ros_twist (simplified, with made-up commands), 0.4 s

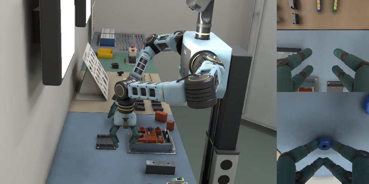R 424 -233 907, 43 0 -90, 1 100 0, 19, tips 19 -15 130, 19 20 131, -19 6 130, -19 -5 130. L 380 295 1050, 0 1 -100, 100 -1 0, 38, tips 19 27 131, 19 -27 132, -19 -27 131, -19 26 131. Base. Camera 436 1490 1722, -8 -93 -36, -100 6 6

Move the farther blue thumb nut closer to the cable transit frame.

right_twist: {linear: {x: 0.000, y: -0.001, z: -0.003}, angular: {x: 0.00, y: 0.00, z: 0.00}}
right_gripper: {position: 0.028}
right_thumb: {thumb_x: 0.000, thumb_y: -0.035, thumb_z: 0.008}
right_index: {index_x: 0.000, index_y: 0.053, index_z: 0.014}
right_middle: {middle_x: 0.000, middle_y: 0.048, middle_z: 0.016}
right_ring: {ring_x: 0.000, ring_y: -0.048, ring_z: 0.016}
left_twist: {linear: {x: 0.000, y: 0.000, z: 0.000}, angular: {x: 0.00, y: 0.00, z: 0.00}}
left_gripper: {position: 0.038}
left_thumb: {thumb_x: 0.000, thumb_y: 0.000, thumb_z: 0.000}
left_index: {index_x: 0.000, index_y: 0.000, index_z: 0.000}
left_middle: {middle_x: 0.000, middle_y: 0.000, middle_z: 0.000}
left_ring: {ring_x: 0.000, ring_y: 0.000, ring_z: 0.000}
cmd_vel: {linear: {x: 0.000, y: 0.000}, angular: {z: 0.000}}
